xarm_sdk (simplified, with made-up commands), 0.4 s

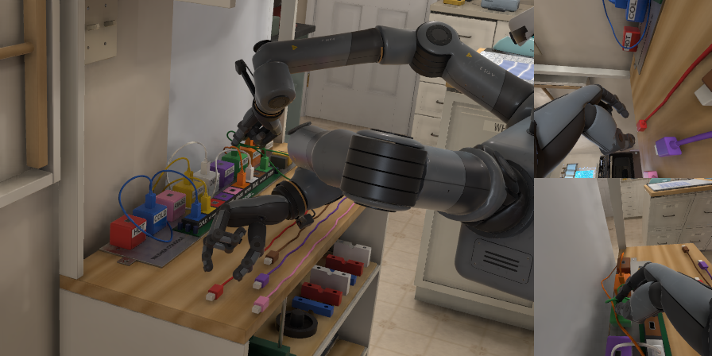R 690 -14 82, 63 13 -77, -4 -98 -20, 0, tips 17 39 123, 24 56 124, 6 44 66, -13 41 59. L 386 430 47, -20 73 -65, -87 -44 -23, 18, tips 17 -22 124, 26 -70 125, 6 -44 75, -13 -41 67. Base. Camera -269 1339 607, 51 -79 -34, -82 -57 8
right.set_servo_cartesian([690.4, -13.6, 82.0, -165.6, -37.5, -11.0])
right.set_gripper_position(0)
right.move_thumb(16.7, 39.2, 123.1)
right.move_index(24.3, 55.5, 124.0)
right.move_middle(5.6, 44.0, 66.1)
right.move_ring(-13.4, 41.2, 59.0)
left.set_servo_cartesian([386.3, 430.5, 46.8, -160.6, 46.4, -49.0])
left.set_gripper_position(160)
left.move_thumb(16.7, -22.3, 123.7)
left.move_index(25.6, -70.1, 125.2)
left.move_middle(5.6, -43.6, 74.6)
left.move_ring(-13.2, -40.7, 66.6)
base.move(0.0, 0.0, 0.0)

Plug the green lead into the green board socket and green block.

right.set_servo_cartesian([690.6, -14.2, 82.0, -165.6, -37.6, -11.0])
right.set_gripper_position(106)
right.move_thumb(16.7, 23.7, 123.5)
right.move_index(25.3, 68.5, 125.3)
right.move_middle(5.6, 42.9, 72.8)
right.move_ring(-13.4, 40.8, 63.2)
left.set_servo_cartesian([386.3, 430.3, 46.7, -160.6, 46.4, -49.0])
left.move_thumb(16.5, -22.0, 123.7)
left.move_index(25.2, -70.2, 125.2)
left.move_middle(5.6, -43.6, 74.7)
left.move_ring(-13.2, -40.7, 66.7)
